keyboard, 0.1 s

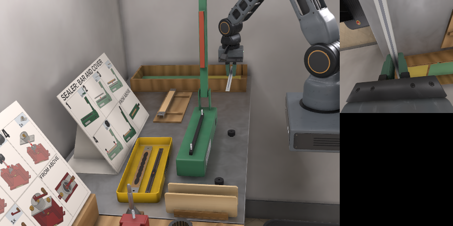R 204 585 1610, 0 100 0, -98 0 20, 13. Base. Camera 1559, -3 42 91, 100 8 0

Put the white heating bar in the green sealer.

> a3 s25 x13
